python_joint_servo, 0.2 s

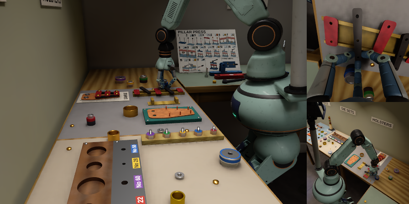R joints 21 29 118 7 25 -24, 378 -156 25, 0 0 -100, 100 -5 0, 17, tips 0 -17 146, 15 9 146, -14 8 146. Torso joints 272. Base. Camera 271 1074 379, 13 -93 -33, -99 -13 0
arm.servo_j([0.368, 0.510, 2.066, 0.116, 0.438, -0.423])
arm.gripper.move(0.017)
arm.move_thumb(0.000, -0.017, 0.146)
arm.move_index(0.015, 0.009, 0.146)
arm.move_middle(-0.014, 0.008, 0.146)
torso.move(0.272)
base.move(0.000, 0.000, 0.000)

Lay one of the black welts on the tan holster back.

arm.servo_j([0.368, 0.509, 2.066, 0.116, 0.438, -0.422])
arm.gripper.move(0.003)
arm.move_thumb(0.000, -0.015, 0.145)
arm.move_index(0.012, 0.006, 0.144)
arm.move_middle(-0.012, 0.007, 0.144)
